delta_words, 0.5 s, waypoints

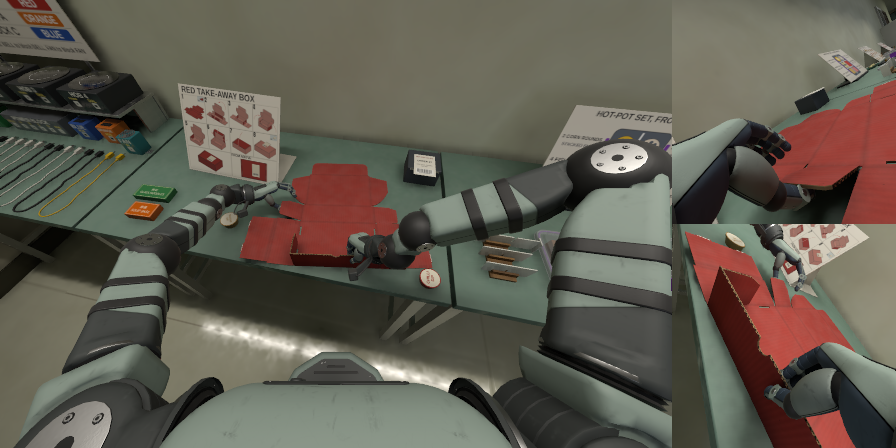R 47 556 286, -14 99 -7, -37 1 93, 0, tips 17 34 103, 17 44 104, 4 39 103, -10 36 101. L -162 574 511, 66 75 -2, -60 51 -62, 45, tips 13 -10 105, 18 -67 105, 4 -68 105, -10 -68 102. Base. Head 0 54. Camera 1432, 0 81 59, 100 0 0

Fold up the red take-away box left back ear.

R right 1 down 9 near 2 tipnear 1t502533478i499481489m501492495r500500500 L right 67 up 38 near 4 tipaway 11 cw 1 tipleft 12 close 2t499498500i500500500r500500500 B500500500
